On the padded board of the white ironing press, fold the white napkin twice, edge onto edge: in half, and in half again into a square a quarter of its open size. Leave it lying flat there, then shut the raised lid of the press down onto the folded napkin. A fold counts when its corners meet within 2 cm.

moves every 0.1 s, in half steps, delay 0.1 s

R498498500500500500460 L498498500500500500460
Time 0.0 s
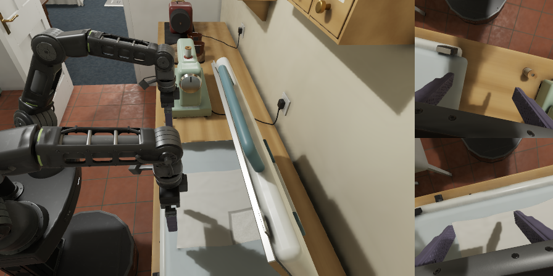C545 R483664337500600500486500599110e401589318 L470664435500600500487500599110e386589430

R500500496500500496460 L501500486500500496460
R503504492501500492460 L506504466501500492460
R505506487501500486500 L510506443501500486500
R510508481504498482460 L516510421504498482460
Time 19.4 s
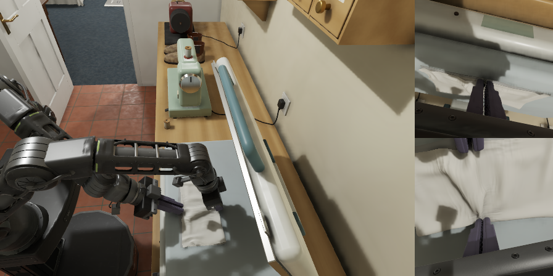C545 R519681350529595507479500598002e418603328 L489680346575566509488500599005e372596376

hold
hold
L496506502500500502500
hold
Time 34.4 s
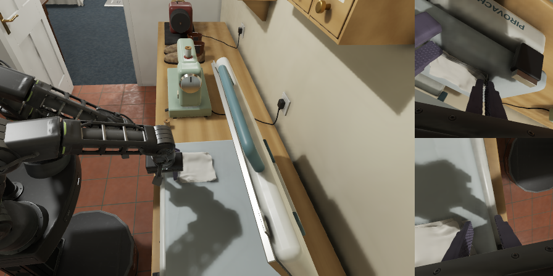C545 R474682377497597525401501486042e402590327 L482678403577563513468521592007e360587385

R505504490
R503504492
R503504492
hold
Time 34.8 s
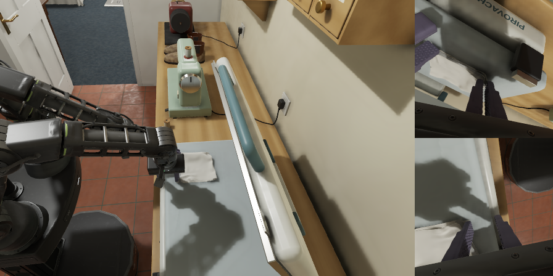C545 R475682376497597525401501486042e403590327 L482678403577563513468521592007e360587385

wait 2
R500506496
R502506496
R503506494
R505506494
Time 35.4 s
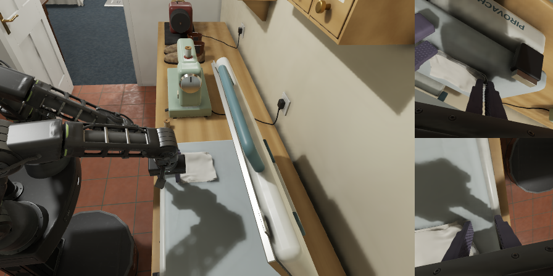C545 R476682375497597525401501486041e404591327 L482678403577563513468521592007e360587385

hold
R500506496
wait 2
R500506498
R502506496
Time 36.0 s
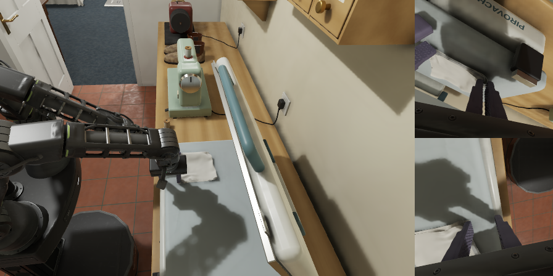C545 R477682375497597525401501486041e404591327 L482678403577563513468521592007e360587385

R502506496
R502506498
R500504498
R498500498
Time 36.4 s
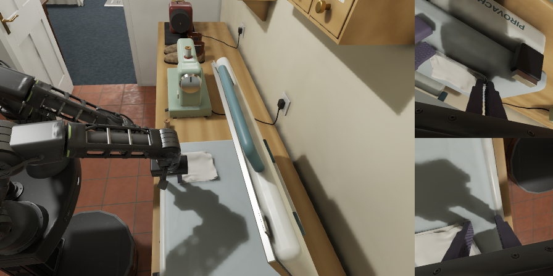C545 R478682375497597525401501486041e405592327 L482678403577563513468521592007e360587385

R494494497
R490486495
R487478493
R485474492
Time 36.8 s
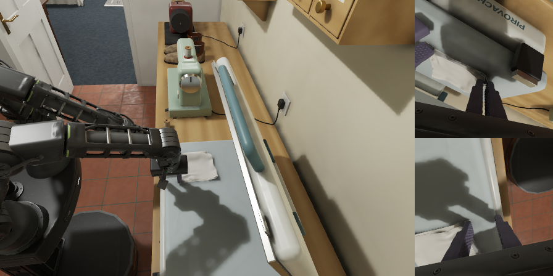C545 R477681374497597525401500486042e404591327 L482678403577563513468521592007e360587385

R488484495
hold
R498498500
hold
hold
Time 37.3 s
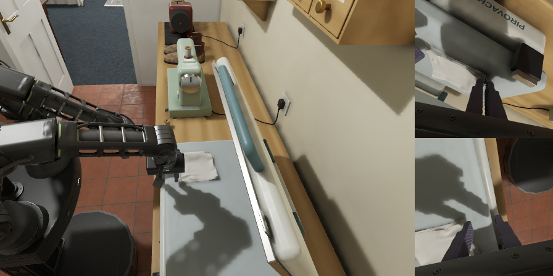C545 R476677373497597525401500486042e402590325 L482678403577563513468521592007e360587385

hold
R501506506
R503514508
R503514508
R501512506
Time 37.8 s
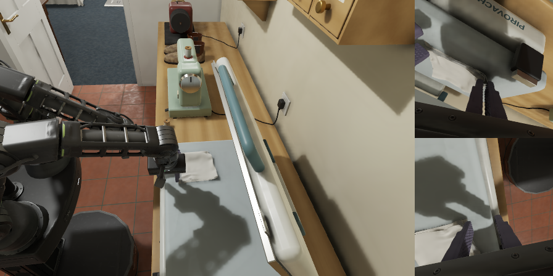C545 R476679374497597525401500486042e403590326 L482678403577563513468521592007e360587385

R500510504
R498506502
hold
hold
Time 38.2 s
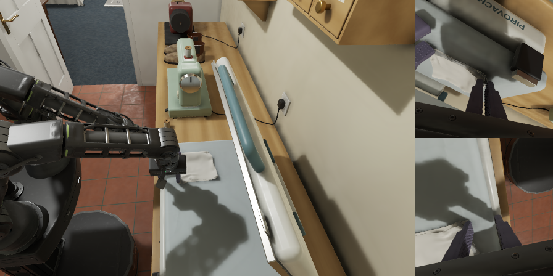C545 R477681375497597525401500486042e404591327 L482678403577563513468521592007e360587385

hold
R498500500
R498502500
R498504500
hold
R498504500
hold
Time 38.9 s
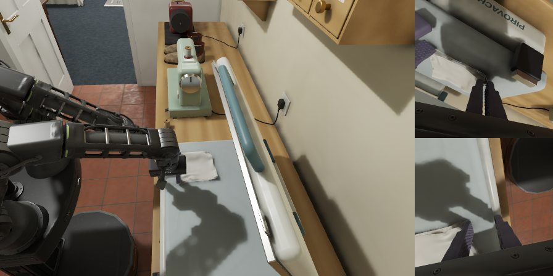C545 R477682374497597525401500486042e404591327 L482678403577563513468521592007e360587385

hold
R502504500
R504504500
R504504500
R504506500
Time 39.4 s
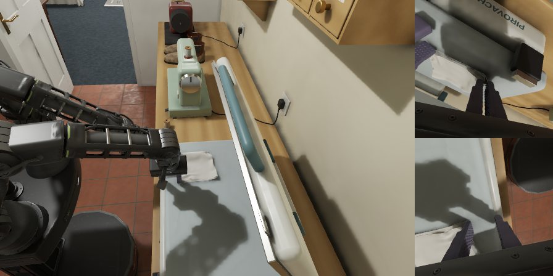C545 R478682374497597525401501486041e404591327 L482678403577563513468521592007e360587385

R504504500
R502504500
hold
hold
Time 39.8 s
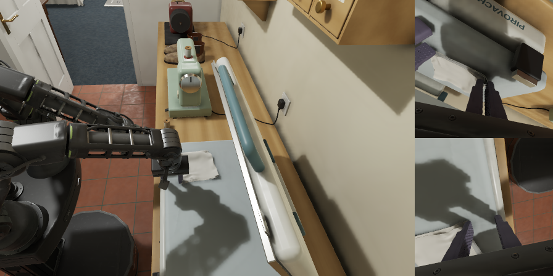C545 R479682375497597525401501486041e405592327 L482678403577563513468521592007e360587385

R498502500 L498498500500500500513
R498500500
R498498500 L496498500
R496494500
R496486502 L496496500
R496480502 L494494501
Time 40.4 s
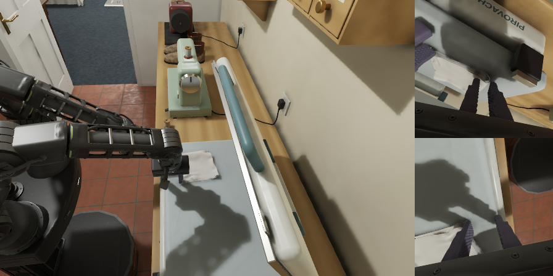C545 R479681374497597525401500487042e405592327 L482678403577563513468521592020e360587385

R494472495 L488484501
R495462489 L484472498
R494444485498502496500 L478452496
R496426481499502490500 L476436497e462468589
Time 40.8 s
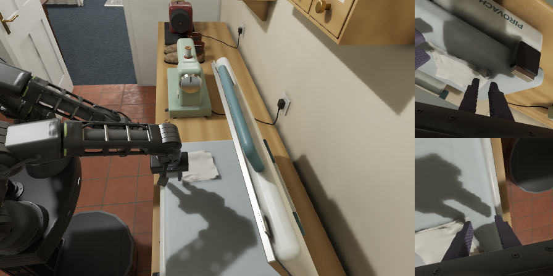C545 R478675373497597525401500487042e404591326 L480674403577563513468521592020e357585389

R500410482498502480500 L477430512500502504500e472466626
R507402487497504472500 L481436528501504510500
R513404495497504468500 L482462554502508520500
R518408500497504468500 L484486577503510528500
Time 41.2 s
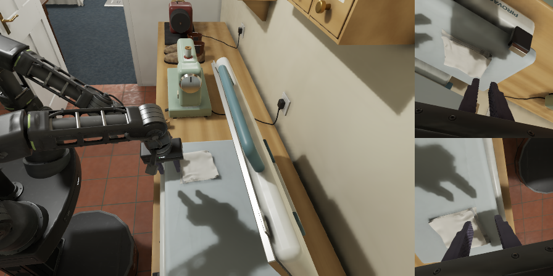C545 R479657370511597524402514489042e394585320 L475660405574566511469519593020e350578415

R522412504497504468500 L484500589503512532500
R520412504498504466500 L484502589503514532500
R520410504498504466500 L483500587505514533500
R520408504500504466500 L484498579505512531500
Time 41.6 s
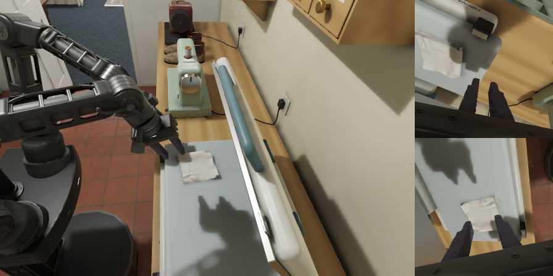C545 R484637370536591521408538491042e385582315 L472659424558581506474511596020e354582442

R523408507500506464500 L487498567503512528500
R525406509498506464500 L488500557501512524500
R527406511498504466500 L489500547502510520500
R527404511498504464500 L490500537502508518500
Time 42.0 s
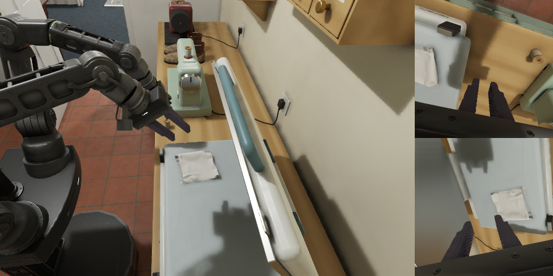C545 R489617372559578519421561494042e380581312 L469659439540592503481504598020e359581434

R527402511498506464500 L491500523502506514500
R529402513498506464500 L495500513501504510500
R531402515498504464500 L495498506501502508500
R533404516498504464500e499498528 L496498502501502506500
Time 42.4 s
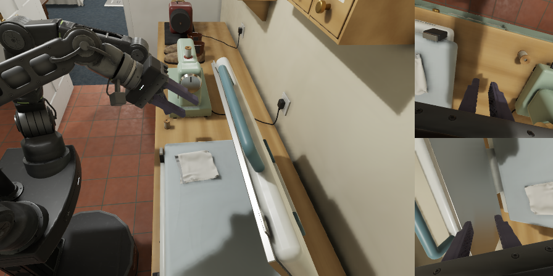C545 R496596375579560515440580495042e379580314 L468659445529596503486502599020e366581430

R546414517498504466500 L496500500501502506500
R562430519499504470500 L496500500502502504500
R577470512500504480500 L498500500500502502500
R575504510499502490500 L498498500
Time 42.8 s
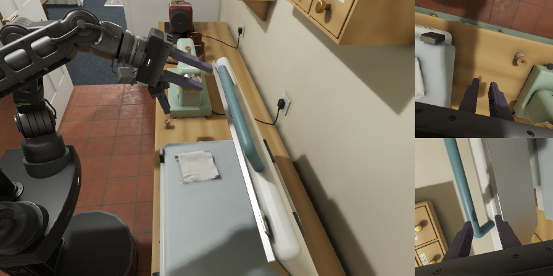C545 R506577379591539512461592495042e381581322 L468660445525597503487500599020e368581428

R560516506
R538514502
R516506498
R504502498
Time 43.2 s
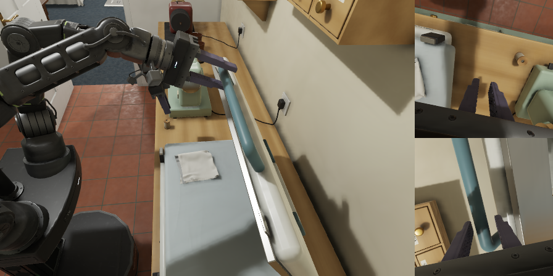C545 R520579381593535511465594495042e389584330 L468660445525597503488501599020e368581428

hold
R498500498
hold
hold
R496498498
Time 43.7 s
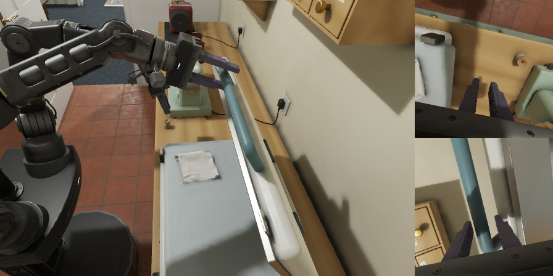C545 R521580381593535511465594495042e390584330 L468660445525597503488500599020e368581428

R496498496
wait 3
R498498500500500500482
hold
hold
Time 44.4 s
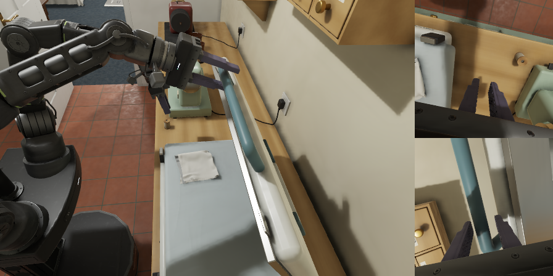C545 R521579380593535511465594495042e390584330 L468660445525597503488500599020e368581428

hold
hold
hold
R494500497
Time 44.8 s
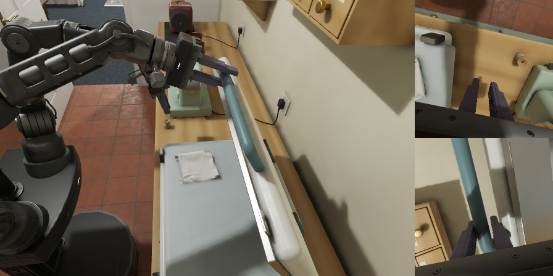C545 R521579380593535511465594495024e390584330 L468660445525597503488500599020e368581428

R486504497
R474508495502500502500
R458516494502498504500
R449524490499498506500
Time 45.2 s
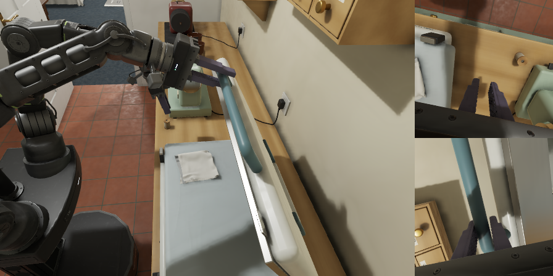C545 R518580380593535511465594496024e388583328 L468660445525597503488500599020e368581428

R437534489499500508500
R429544488499500510500
R425556490499500510500
R423566490499500512500
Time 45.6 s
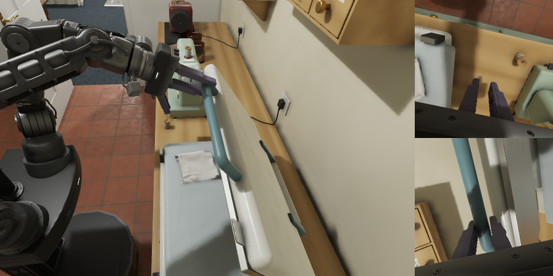C545 R506587378591540512460592495024e380580319 L468660445524597502488501599020e368581428

R425572490499500514500
R429578490498500516500
R433582491498500516500
R434586493499500514500
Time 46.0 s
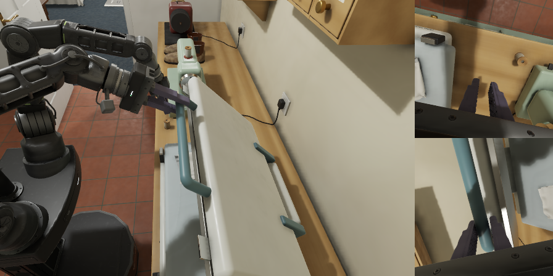C545 R490602376587548511453588494024e373580307 L467660445524597503488500599020e369582428

R438588493499502514500
R443590492499500514500
R448592494499500514500
R452594495500500514500
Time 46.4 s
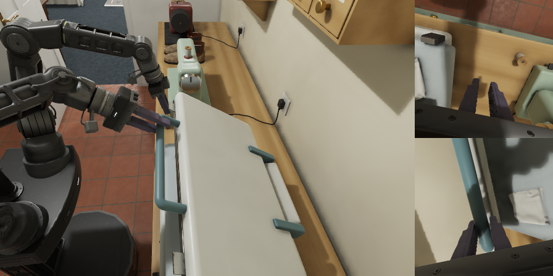C545 R476621374583555510445583493024e371582298 L468660445525597503488500599020e369582428

R456596495499500514500
R460596494499500514500
R466598494499500514500
R470598497499500514500
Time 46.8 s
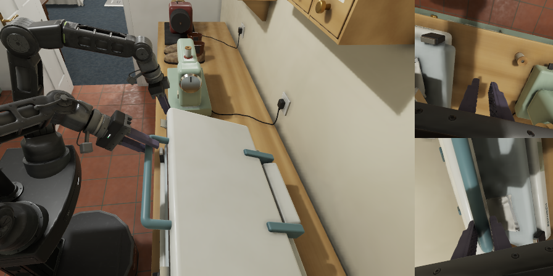C545 R467641373577563510438578492024e370583296 L468660445525597503488500599020e369582428

R476592497499500512500
R482586498499500512500
R486574499499500510500
R490562499499500508500
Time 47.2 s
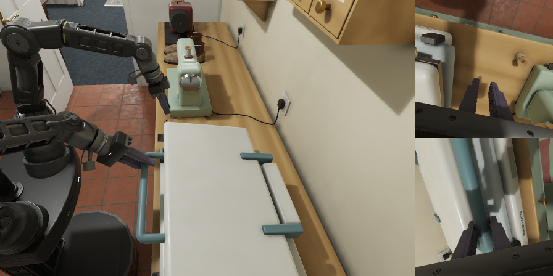C545 R462662373571570509431572491024e372582301 L468660445525597503488500599020e369582428

R492546499499500506500
R494532497500500504500
R496522500
R496514500500500502500
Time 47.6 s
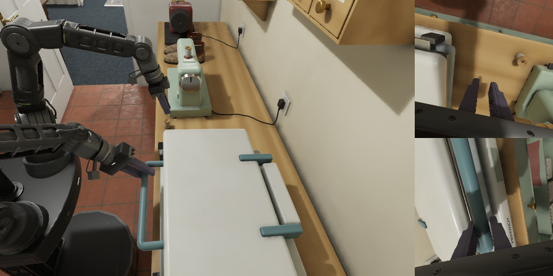C545 R461673373568573509428569491024e374581306 L468660445525597503488500599020e369581428

R496512500
R496514500502500502500
R496514500
R496514498500500502500
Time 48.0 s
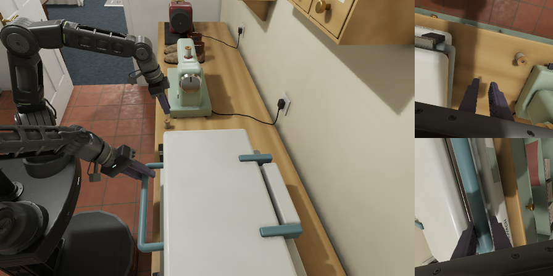C545 R461675373567573509427568491025e374580307 L468660445525597503488500599020e369581428

R496514498e498498516
R498514498500502502500
hold
hold
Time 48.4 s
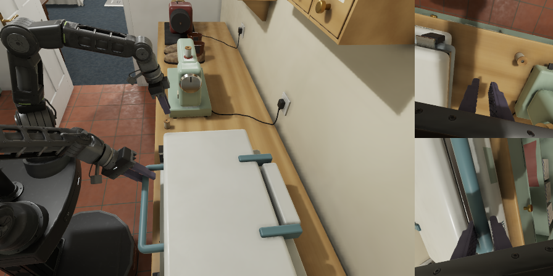C545 R461678373567574508427568491025e374580310 L468660445525597503488500599020e369581428

hold
R494498499500500502521
R492490497
R482480496
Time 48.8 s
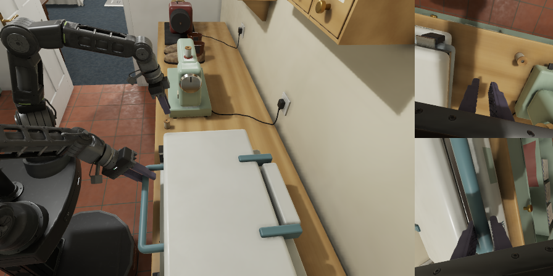C545 R461678373566574508426567491025e374580310 L468660445525597503488500599020e369582428

R474468497502500498500
R472458497
R472448497
R478438498
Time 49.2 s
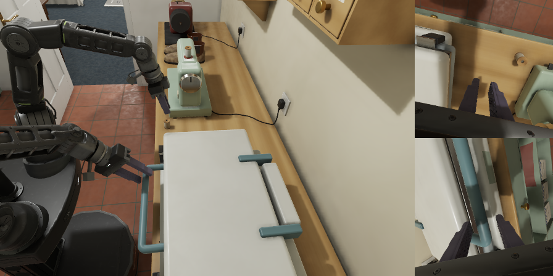C545 R456672372567574509426567491046e372581302 L467660445525597503488500599020e368582428

R486434499
R492440499
R496448500
R496458500
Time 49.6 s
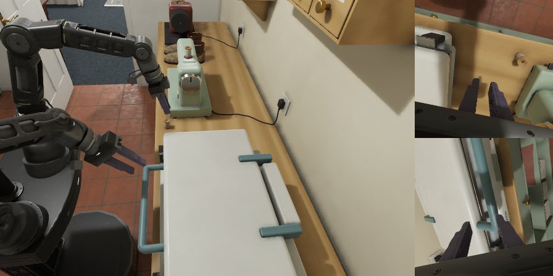C545 R453659371566574509426567491046e370583294 L468660445525597503488500599020e369582428

R496470500
R498484500
R498494500
hold
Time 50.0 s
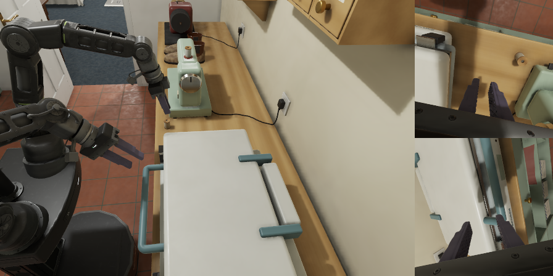C545 R452652372566574509426567491046e369584292 L468660445525597503488500599020e369582428

hold
hold
hold
R500498500
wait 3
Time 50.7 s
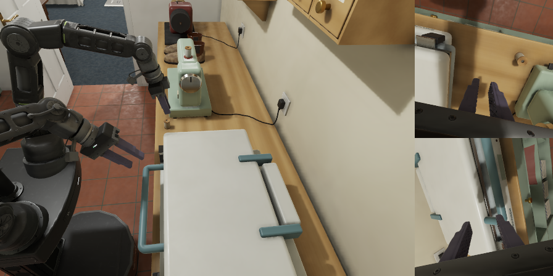C545 R453652372566574508426567491046e369584292 L468660445525597503488500599020e369581428

hold
hold
hold
hold
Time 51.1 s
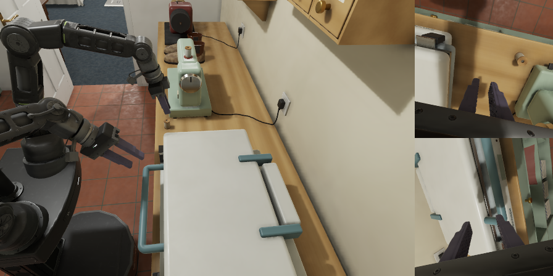C545 R453652372566574508426567491046e369584292 L468660445525597503488500599020e369581428

hold
hold
hold
hold
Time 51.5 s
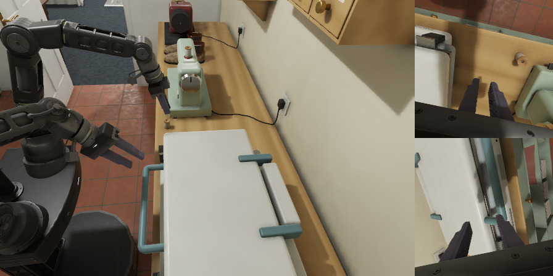C545 R453652372566574509426567491046e369584292 L468660445525597503488500599020e369581428

done
